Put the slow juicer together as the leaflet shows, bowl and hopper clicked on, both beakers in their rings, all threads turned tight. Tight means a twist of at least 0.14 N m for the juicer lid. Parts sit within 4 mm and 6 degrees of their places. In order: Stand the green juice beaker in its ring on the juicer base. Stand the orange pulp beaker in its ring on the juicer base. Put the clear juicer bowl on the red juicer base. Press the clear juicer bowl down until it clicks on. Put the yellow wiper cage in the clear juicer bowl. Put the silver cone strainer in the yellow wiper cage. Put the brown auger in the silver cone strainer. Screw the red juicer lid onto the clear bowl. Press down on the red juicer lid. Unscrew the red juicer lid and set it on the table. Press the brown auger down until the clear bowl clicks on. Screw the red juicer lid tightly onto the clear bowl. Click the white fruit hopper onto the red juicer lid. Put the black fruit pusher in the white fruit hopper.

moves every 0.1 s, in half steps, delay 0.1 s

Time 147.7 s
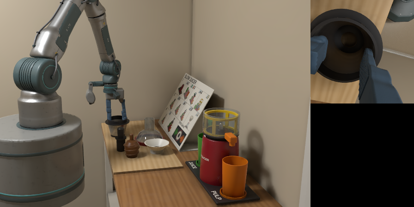C514 R448630676498600500402498479052e428481637

hold
R500494498
R500484498
R501470494
R507448487
R517430475
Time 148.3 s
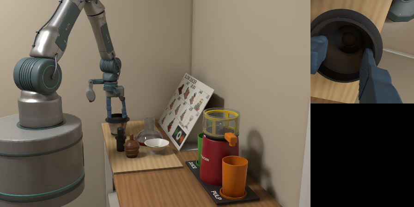C514 R448626675498600500402498479052e427479635

R535420460
R546422444
R554428436
R558434430
R562438429
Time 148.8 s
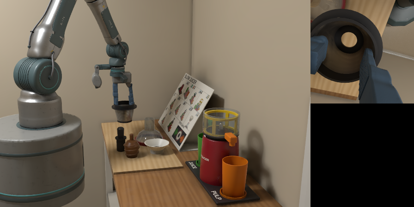C514 R459607663498600500402498479052e425468618

R562440427
R563444423
R565448424498500500500
R567450422
R567452422
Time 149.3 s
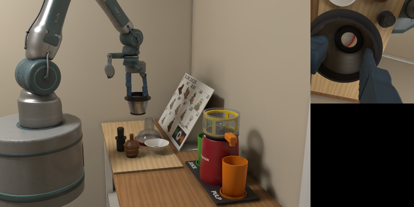C514 R475593644498600500402498479052e425462601

R565454422
R567456422
R567456422
R568458420
R568460420
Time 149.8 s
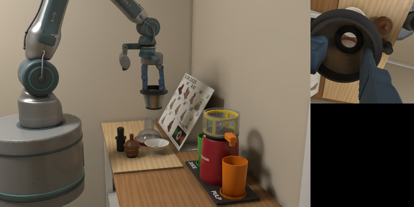C514 R493581624498600501402498479052e425460591

R570462421
R570464421
R570464419
R570466419
R570468421
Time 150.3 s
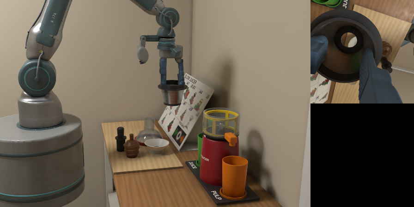C514 R512572603498600500402498479052e431461585

R570470421
R570470421
R570472419
R568476418
R568480418
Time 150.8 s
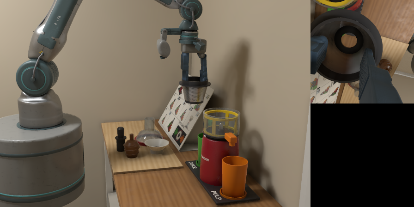C514 R530565582498600500402498479052e442465579

R568484420
R565492424
R557504432
R540516453
R522520474
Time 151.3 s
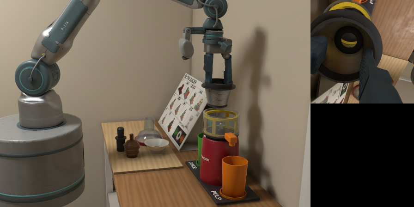C514 R548564562498600500402498479052e456474571

R506512491
hold
hold
hold
hold
hold
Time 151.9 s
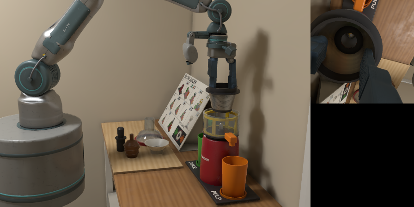C514 R550567560498600500402498479052e459476569

R495496503
R493496503
hold
R496496501
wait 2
R498500502498500500500
R500506502494500499500
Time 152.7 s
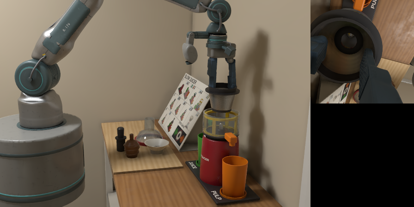C514 R550567560498600500402498479052e459476570

R499522504494500499500
R497542504
R496552501
R496548499
R496540499
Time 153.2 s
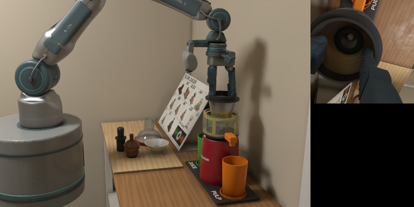C514 R550575561498600497402498479052e461478570

R496534501
R496528501
R498520502
R498514500
R498512502
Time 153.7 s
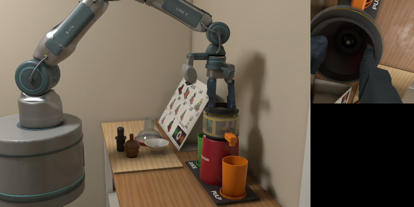C514 R550585560498600497402498479052e464480570

R496508501
R496502501
hold
hold
R496500499500500500490
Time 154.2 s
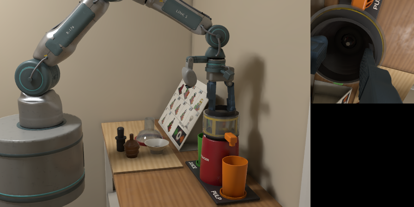C514 R550587561499600497402499479052e464481570

R496500499500500500490
R496500501500500500490
R498498502500500500490
R496496501500500500488
hold
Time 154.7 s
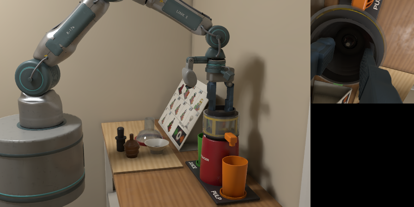C514 R550587560499600497402499479039e464481570

hold
hold
R498494502
R500488502
R499480504
R499466504
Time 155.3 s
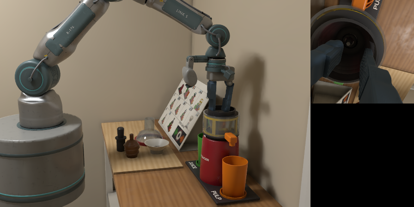C514 R550586561499600497402498479030e464481570

R497454504
R486448509
R470456518
R444472535
R424488550
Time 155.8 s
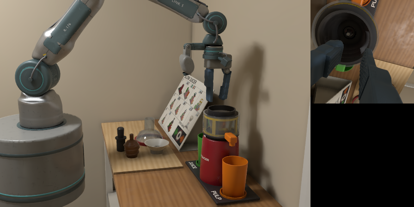C514 R547575563499600497402499479030e459476571

R412504557
R410514557502500500500
R411524555
R411528555
R413534555502500500500
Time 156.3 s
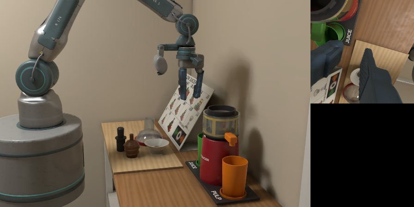C514 R524579578500600497402499479030e444466577

R415536556
R415538556
R415540554502500500500
R416544552504500501500
R418546552
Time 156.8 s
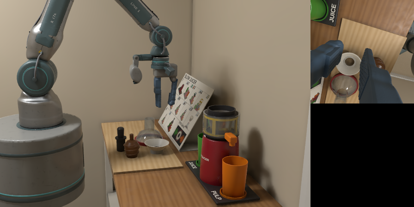C514 R503590592500600498402500479030e433462582

R420550551
R422552551502500500500
R422556549
R427560546
R437564540502500500500
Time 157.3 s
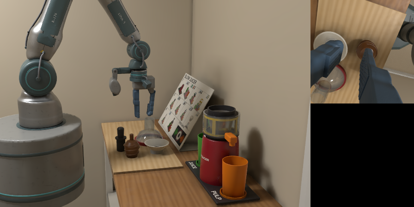C514 R482604605500600499402500480030e431461587

R448564532
R465554519504500501500
R482538509
R491518502
hold
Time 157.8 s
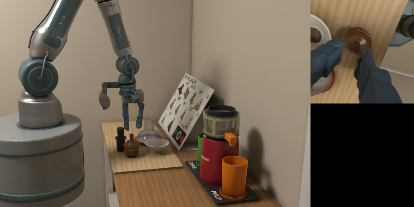C514 R473619611500600500402500480030e439466596

hold
hold
hold
hold
R500500498
hold
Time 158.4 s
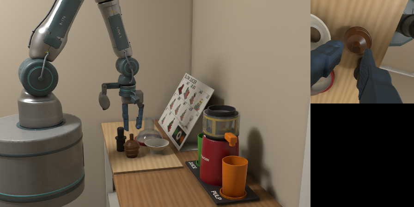C514 R473619611500600500402500480030e439466596

hold
hold
R496508499
R496520499
R496532499
R498536502
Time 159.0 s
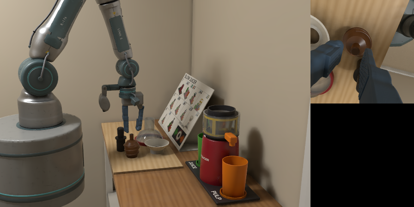C514 R473621611500600500402500480030e442468597

R502532500
R506522501
hold
hold
R498498500
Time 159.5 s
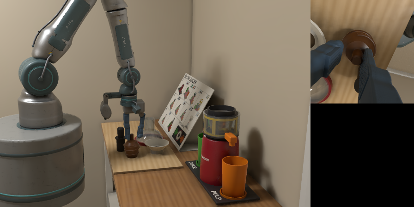C514 R474628612500600500402500480030e449473600

hold
R498498500500500500470
hold
hold
hold
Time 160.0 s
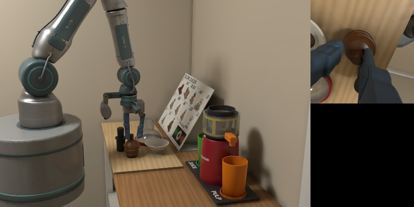C514 R474628612500600500402500480026e449473600

hold
hold
hold
R498488500
R500472498
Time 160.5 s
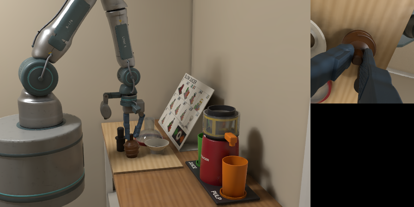C514 R474628612500600500402500480015e449473600

R503446496
R508424493
R519408486
R531402478
R545404471
